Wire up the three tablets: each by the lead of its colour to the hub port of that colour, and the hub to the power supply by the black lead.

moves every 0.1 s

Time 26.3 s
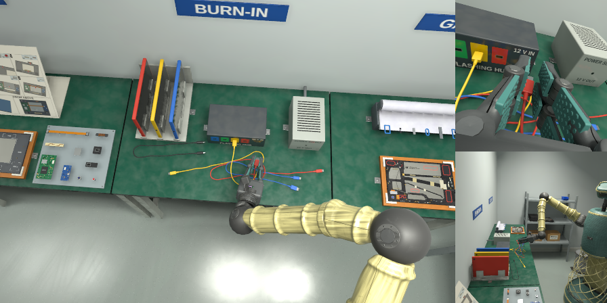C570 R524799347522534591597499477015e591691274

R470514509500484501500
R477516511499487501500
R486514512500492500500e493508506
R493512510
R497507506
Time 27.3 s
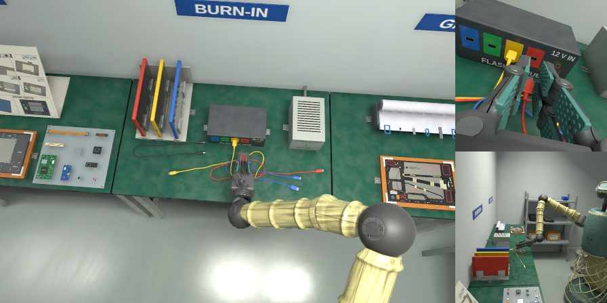C570 R513807356505534594600500495015e587697278

R502500519
R501500520
R501499517
R501499514
R501499510
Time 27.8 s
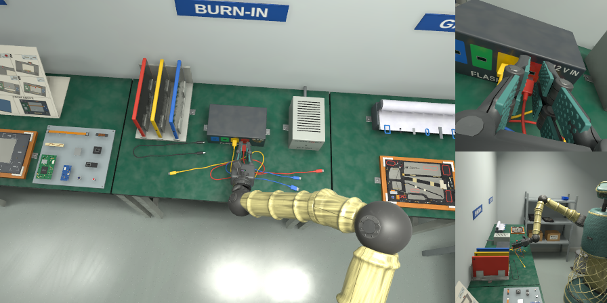C570 R513807365505534594600500494015e586698279

R500499507
R500499505
R500500505
R500500505
R501500505501500500500
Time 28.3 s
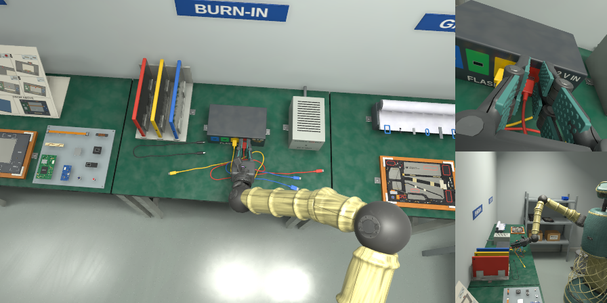C570 R513807367505535594600500494015e585699279

R501500507502500500500
R501500509e494502502
R500500508
hold
R500500505502500500500
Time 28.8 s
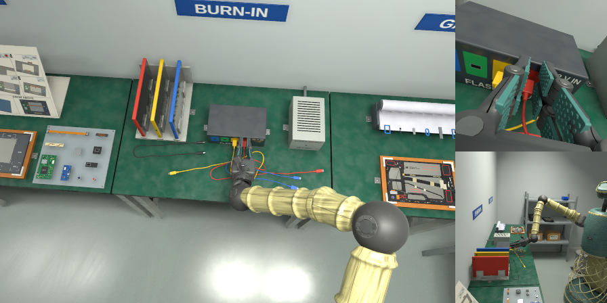C570 R514807369506534594600500494015e584699279

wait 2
R500500506
R501500507
R501500509502500500500
R501500510503500500500
hold
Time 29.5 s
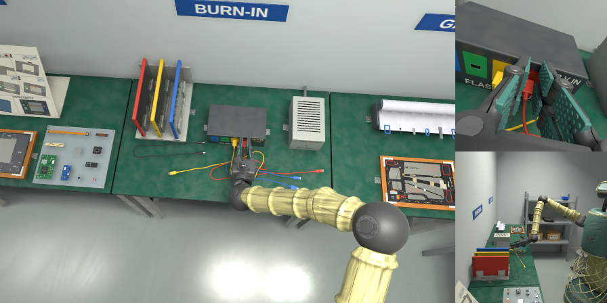C570 R514807369505534594600500495015e584699279

hold
R500500508502501500500
R500500505501501500500
R500500503500500500500
R500500501
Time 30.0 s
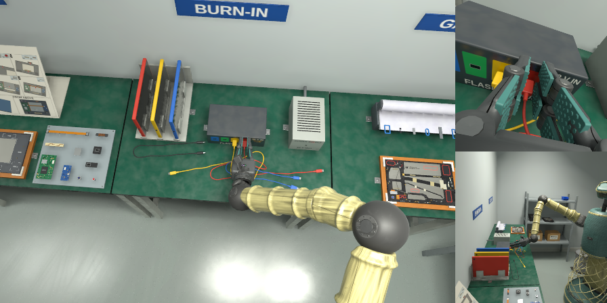C570 R514807369506535594600499494015e584699279

R499500500500500500500
R499500499
hold
hold
R499500499500500500511
R499500500
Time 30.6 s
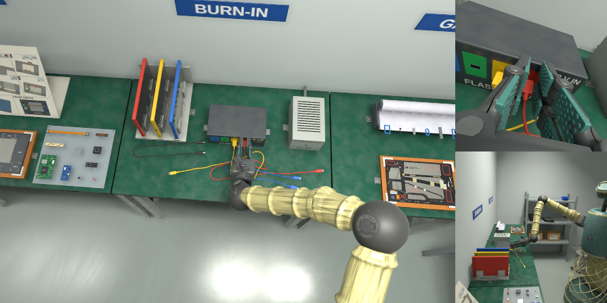C570 R514807369506534594600499494017e584699279

hold
R500498499
R500493493
R501486487499500501500
R503480480498501502500
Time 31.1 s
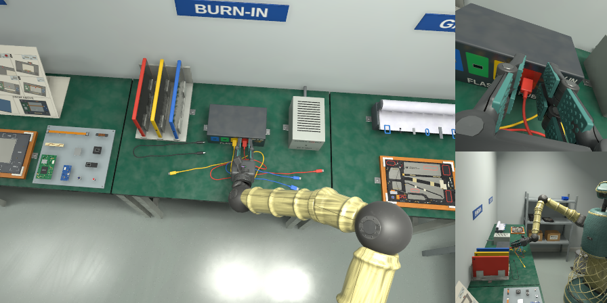C570 R514804366506535593600500494026e586697278

R506478476496502503500
R511482476491504505500e522479481
R516487479487506507508
R518492482485507507500
R518497485484508506500
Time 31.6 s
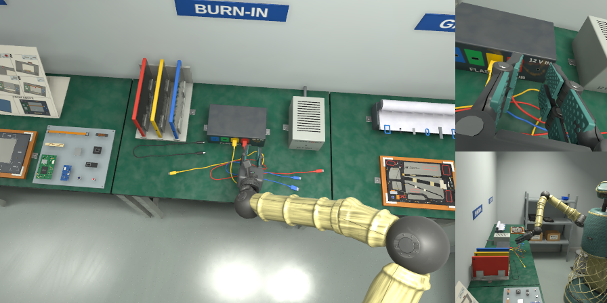C570 R521796355509552585599507485034e599687268

R517499488484509504500
R515500490485510502500
R514500491486512499500
R514500492487514497500
R512501492489515496500
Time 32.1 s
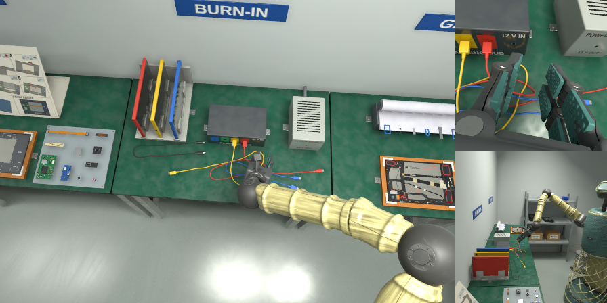C570 R530796349523572566593503464034e599681264

R511500493492515494500
R511500494494516493500
R510501494495517492500
R509501494497517491500
R509500495499516491500
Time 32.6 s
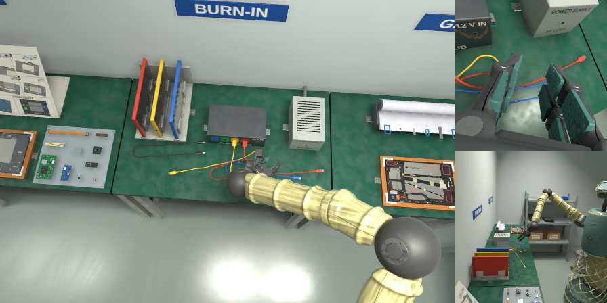C570 R535797346546574549580489441034e586678267

R509501495500517491500
R508501495501517491500
R508501496502516491500
R508501496503516492500
R508501494503516492500
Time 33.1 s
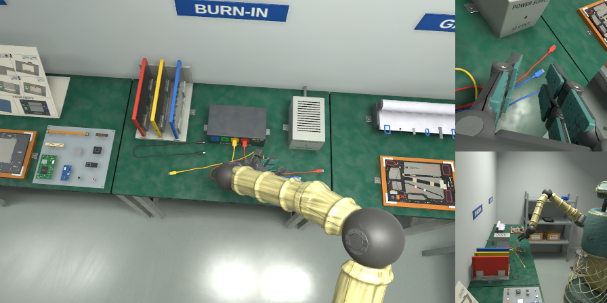C570 R540797343571564530553479418034e571680272

R508502495503516492500
R508502495504516492500
R508503495504517492500
R509503494504517493500
R509504495505516493500
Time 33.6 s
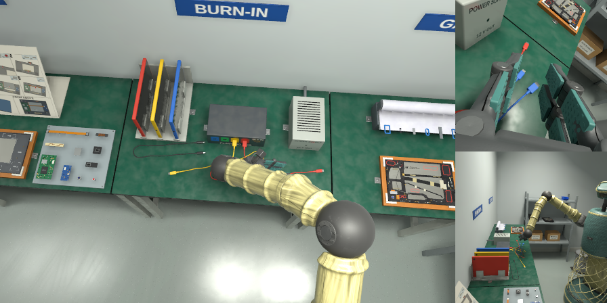C570 R544799341584552512526480405034e560686276

R509504495505516493500
R509505494505516493500
R509507494505516493500
R509508494506516494500e481512507
R509511494506516494500e474510505
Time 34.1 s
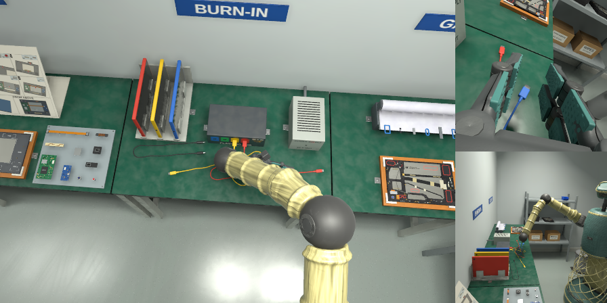C570 R550803338590541487491490401034e552693281

R509511494506516494500e472510504
R508511495505514496500e474509503
R507510497505512497500e475508502
R505511497503507498500e478507501
R504512497501502499500e487506501
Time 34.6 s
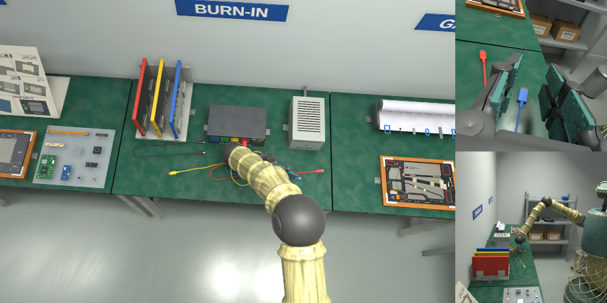C570 R554809335588536470468500405034e539698282

R503507499
hold
hold
hold
R501503498
